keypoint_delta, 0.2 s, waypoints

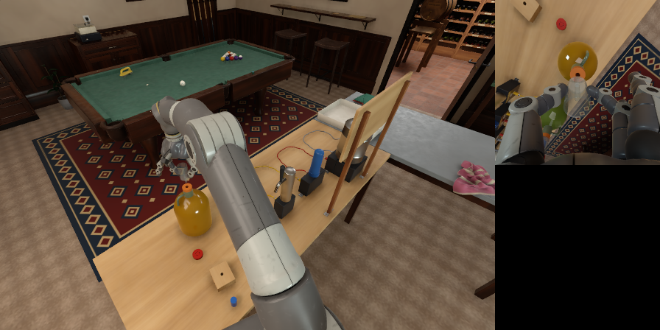R -261 665 689, 0 100 0, -95 0 30, 33, tips 0 -30 175, 30 98 175, 0 27 177, -30 94 177. Base. Camera 1027, 0 67 74, 100 0 0

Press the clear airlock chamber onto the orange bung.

R500515498484501507511500498t500525491i500500500m500463484r500500500 B500500500
